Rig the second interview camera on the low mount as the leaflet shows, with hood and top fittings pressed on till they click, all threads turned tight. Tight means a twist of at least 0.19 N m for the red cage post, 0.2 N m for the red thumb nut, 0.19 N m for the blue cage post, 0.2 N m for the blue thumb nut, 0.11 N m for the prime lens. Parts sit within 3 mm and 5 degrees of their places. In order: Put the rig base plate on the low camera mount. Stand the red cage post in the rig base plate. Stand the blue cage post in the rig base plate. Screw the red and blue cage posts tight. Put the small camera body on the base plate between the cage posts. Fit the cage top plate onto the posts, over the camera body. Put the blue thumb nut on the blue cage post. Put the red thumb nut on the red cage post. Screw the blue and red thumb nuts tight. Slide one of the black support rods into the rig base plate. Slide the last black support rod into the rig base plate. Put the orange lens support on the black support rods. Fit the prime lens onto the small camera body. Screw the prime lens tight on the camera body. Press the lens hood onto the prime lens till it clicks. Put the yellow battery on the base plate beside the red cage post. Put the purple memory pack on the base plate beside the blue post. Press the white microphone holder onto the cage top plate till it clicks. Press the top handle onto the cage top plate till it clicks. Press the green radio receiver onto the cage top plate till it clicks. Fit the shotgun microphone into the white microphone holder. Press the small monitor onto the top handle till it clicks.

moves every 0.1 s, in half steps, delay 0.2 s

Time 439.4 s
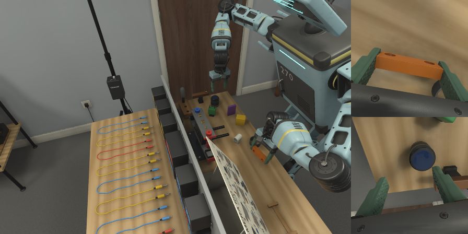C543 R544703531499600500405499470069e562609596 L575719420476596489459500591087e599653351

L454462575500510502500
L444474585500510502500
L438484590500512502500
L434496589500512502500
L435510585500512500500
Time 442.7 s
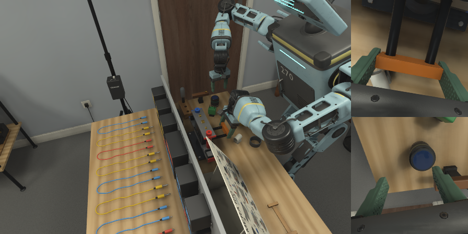C543 R544703531499600500405499470069e562609596 L539717457472596493476500597087e574653387

L463498491
L463500491
L465500493
L467500494
L473500493
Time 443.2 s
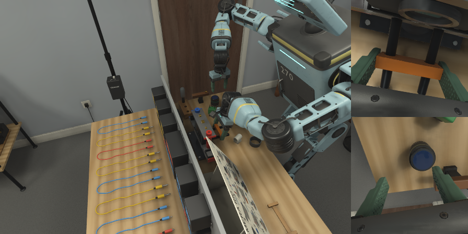C543 R544703531499600500405499470069e562609596 L529717454472596493476500597087e573651388

L481500495
L488500497
hold
hold
hold
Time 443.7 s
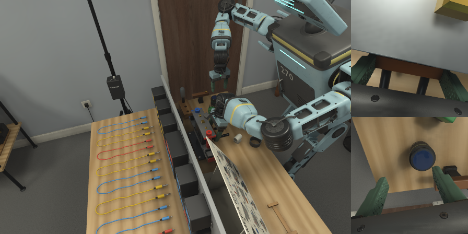C543 R544703531499600500405499470069e562609596 L524716453472596493476500597087e572651388

R491498504e506506508 L500500500500500500510
R481494512e513514514
R470492519e518518519 L500500500
R466492522e516518517 L500498500
R470494519e513514514 L502494500
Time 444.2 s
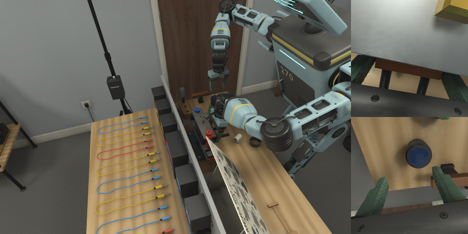C543 R540702533499600500405499470069e564612598 L524716453472596493476500597097e572651388

R478496515e508510508 L504484501
R486496507e505506505 L510468502502490499500e497482495
L518458502507476498500e498482493
R500500500 L526450496514456495500e504488484
L535456484518438492500
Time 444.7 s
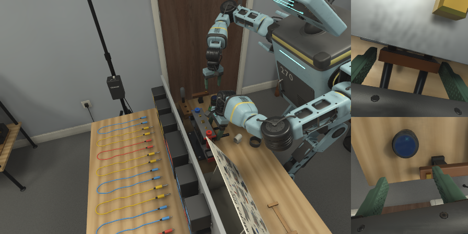C543 R535700536499600500405499470069e566614600 L526710454473596493468498595097e572648387

L539464467520422493500
L547476454519414490500
L549484446517410488500
L548488442517408488500
L548492440513408489500
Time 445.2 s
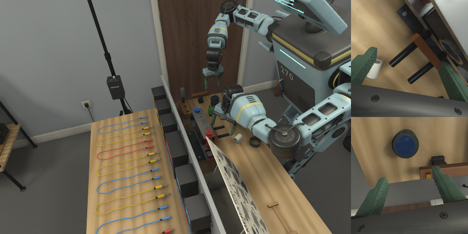C543 R535701536500600500405499470069e566614600 L538701444485599496413489548097e578651376

L548494442511410488500e539518450
L544500449509418488500e538514456
L538502456505428487500
L528504470502450490500
L519506482501470494500
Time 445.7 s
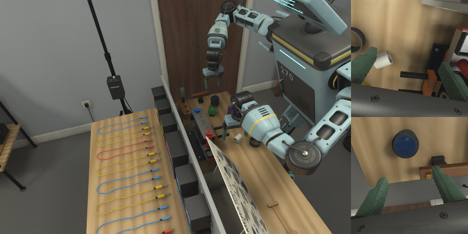C543 R535700536499600500405499470069e566614600 L550700430497600500404497471097e588657363

L508502494500486498500
hold
L500500500
hold
hold
B498497500
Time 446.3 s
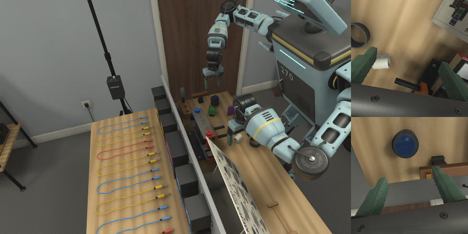C543 R535701536499600500405499470069e566614600 L552701427500600500409500458097e591658361

B496491500
B494485500
B491479500
B489474499
B487470499
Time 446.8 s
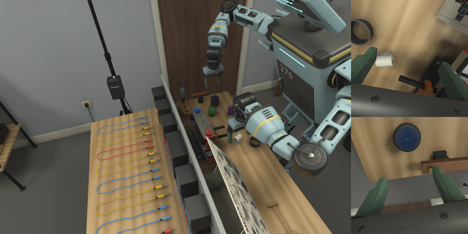C543 R536701542500600500405500470069e567614606 L553701433500600500409500458097e592658368

B486467500
R500500502 B485465500
B485465500
B486466500
B486468500
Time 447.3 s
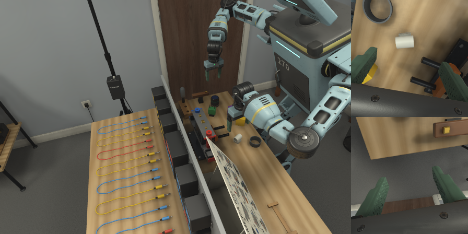C543 R539701562500600500405499470069e570614626 L556701453500600500409500458097e595658387

B487471499
B489475499
B492479500
B494485500
B496491500
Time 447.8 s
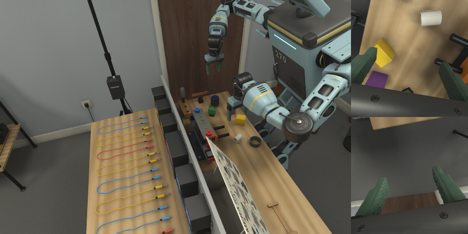C543 R542701578499600500405499470069e573614642 L559701469500600500409500459097e597658403

hold
hold
hold
hold
hold
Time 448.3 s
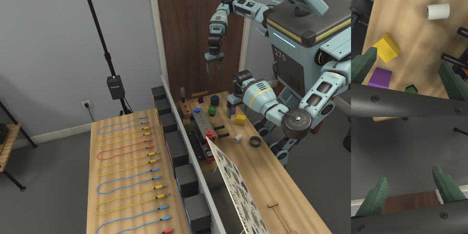C543 R542700580499600500405499470069e573614644 L559701471500600500409500459097e598658406

hold
hold
R492500498 L495502511500500500474
R482500498e493508494 L489504526
R467504494e483508487 L482510549
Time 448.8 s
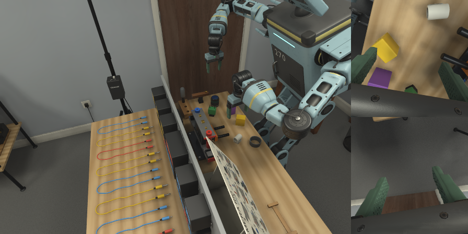C543 R542700580499600500405499470069e573614644 L559701472500600500409500459089e597658406

R455508491e474510479 L474514570
R449508489e474516479 L468518587
R449504489e476514480 L459514599
R462506495e483510485 L460520603
R476506498e490512491 L462522604
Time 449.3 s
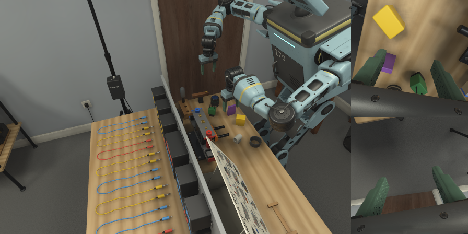C543 R530702578500600500405500470069e567617639 L551704492500600500409500459071e587660424

R486498499e497506497 L460516603
L462520602
L465516592
L470514579500498502500
L478510556
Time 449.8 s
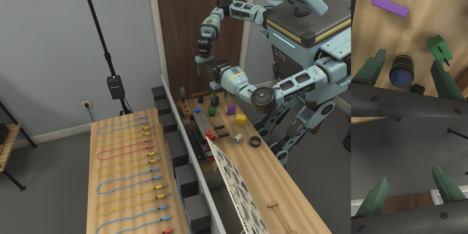C543 R527702578500600500405500470069e566619638 L541710519500600500409500459071e579660452

L487506534
L494504515
hold
hold
hold
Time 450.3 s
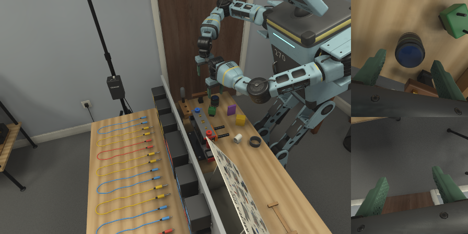C543 R527702578500600500405500470069e566619638 L538711528500600499409499458071e579658463

L498512500
L499526498
L499534498
L498532500
L500524500502502500500
L500514500502502500460
